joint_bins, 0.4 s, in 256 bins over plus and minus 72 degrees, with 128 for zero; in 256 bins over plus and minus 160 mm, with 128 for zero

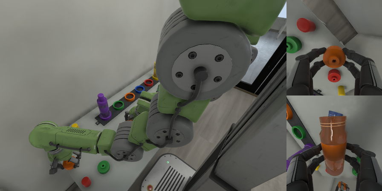R joints -59 -16 24 90 130 103 47, 341 87 866, 37 3 -93, -87 36 -33, 50, tips 19 -33 146, 18 33 146, -18 33 146, -18 -33 146. L joints 31 5 20 64 146 108 -20, 441 413 812, 0 0 -100, 70 71 -1, 39, tips 19 27 145, 18 -27 146, -18 -27 145, -18 28 146. Torso joints 826. Base. Camera 16 405 1507, 45 -57 -69, -77 -64 2

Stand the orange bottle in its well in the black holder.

129 129 128 127 129 128 127 71 128 128 128 128 128 128 128 128 128 128 128 128 128 128 128 128 128 128 128 49 128 128 128 128 128 128 128 128 128 128 128 128 128 128 128 128
